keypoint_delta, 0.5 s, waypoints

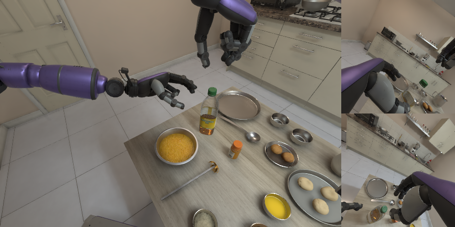R 147 266 520, 0 100 0, 97 0 25, 54, tips 26 42 217, 42 121 219, 11 122 219, -17 70 116, -37 69 105. L 39 477 577, 83 34 -44, -46 0 -89, 110, tips 26 -14 218, 42 -150 219, 11 -150 219, -17 -70 116, -37 -68 104. Camera 679, -5 72 70, 100 7 0

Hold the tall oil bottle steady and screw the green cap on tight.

done
